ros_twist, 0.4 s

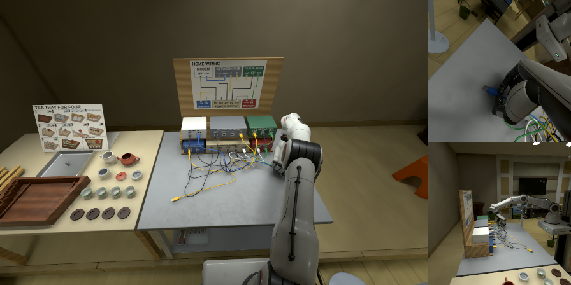R 641 -246 7, 13 12 -98, -98 14 -12, 0, tips 24 53 155, 27 75 157, 10 62 93, -14 58 83, -30 58 75. Base. Head -2 42. Camera 26 152 794, 74 -3 -67, -3 -100 0

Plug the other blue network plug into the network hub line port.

twist: {linear: {x: 0.008, y: 0.000, z: 0.015}, angular: {x: -0.22, y: -0.60, z: -0.19}}
gripper: {position: 0.000}
thumb: {thumb_x: 0.000, thumb_y: 0.000, thumb_z: 0.000}
index: {index_x: 0.000, index_y: 0.000, index_z: 0.000}
middle: {middle_x: 0.000, middle_y: 0.003, middle_z: -0.002}
ring: {ring_x: 0.000, ring_y: 0.003, ring_z: 0.000}
little: {little_x: 0.000, little_y: 0.000, little_z: 0.000}
cmd_vel: {linear: {x: 0.000, y: 0.000}, angular: {z: 0.000}}
head: {pan: 0.00, tilt: 0.00}
